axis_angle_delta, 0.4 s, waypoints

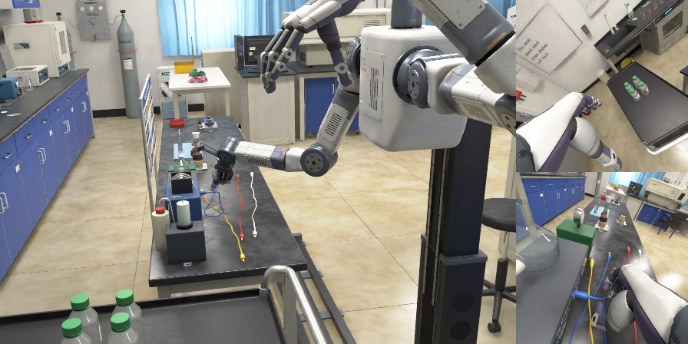R 512 -604 62, 35 -6 -94, -18 -98 0, 12, tips 17 28 107, 18 66 108, 6 43 74, -10 40 66, -21 39 59. L 383 434 604, 0 0 -100, -100 0 0, 96, tips 15 12 123, 21 -106 124, 4 -106 125, -13 -107 122, -28 -104 102. Base. Camera 555 1208 725, -11 -94 -32, -99 13 -3

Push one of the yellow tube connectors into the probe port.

right position: -3.3 11.8 2.5; rotation: -0.01 0.00 1.00 28.4; gripper: 1.2; thumb: 0.0 0.0 0.0; index: 0.0 0.0 0.0; middle: 0.0 0.0 -0.1; ring: 0.0 0.0 -0.1; little: -0.1 0.0 0.0
left position: -0.1 0.0 0.0
base: 0.0 0.0 0.0
